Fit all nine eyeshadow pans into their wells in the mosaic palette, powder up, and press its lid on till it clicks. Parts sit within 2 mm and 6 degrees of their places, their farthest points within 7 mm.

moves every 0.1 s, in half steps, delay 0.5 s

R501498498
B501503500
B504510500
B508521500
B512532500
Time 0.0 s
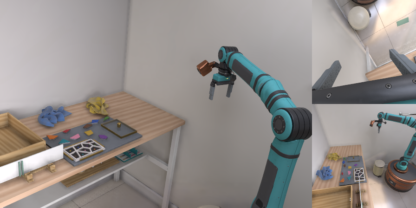C524 R604651641500600500414500449110

B516541500
B519549500
B522555499
B523559499
B524562500
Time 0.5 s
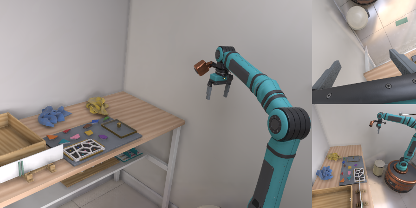C524 R598651640500600500414500449110

B524563500
B524562500
B523558500
B521553500
B518547500
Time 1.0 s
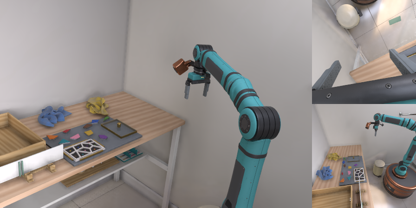C524 R568651635500600500414500449110

B515539500
B511530500
B507520500
B503509500
hold
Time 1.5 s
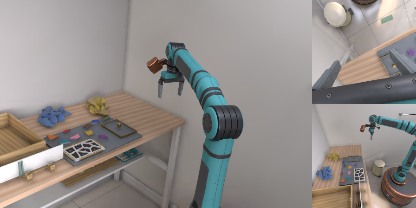C524 R535651629500600500414500449110

hold
hold
hold
hold
hold
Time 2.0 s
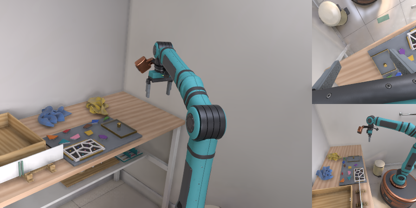C524 R522651627500600500414500449110

R489500496500504500460
R474504494500510500460
R448516491500522500460
R423530490500532500476
R402544486500540500500
R388552485500544500500
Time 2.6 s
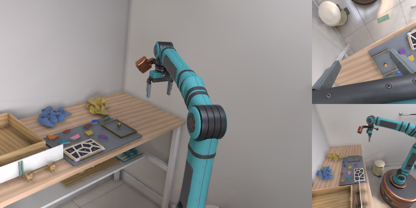C524 R523651627500600500414500449108

R382556483500548500500
R380558482502548501500
R380560482502550501500
R380560482501550503500
R380562484499550502500
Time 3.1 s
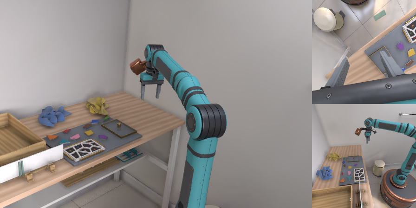C524 R510656625500600500406500465070

R380562484499548502500
R380564484500548500500
R378566483500548500500
R380566484500550500500
R380568484501550503500
